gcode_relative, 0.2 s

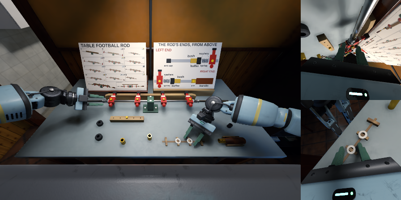R 318 -203 922, -51 48 -71, 68 74 1, 42. L 514 287 1004, 42 -71 -56, 81 1 59, 32. Base. Head 0 46. Camera 113 0 1429, 69 0 -72, 0 -100 0

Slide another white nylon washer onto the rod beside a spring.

T1 G91 G1 X0.0 Y0.0 Z0.0 A0.0 B0.0 C0.0 S4.7
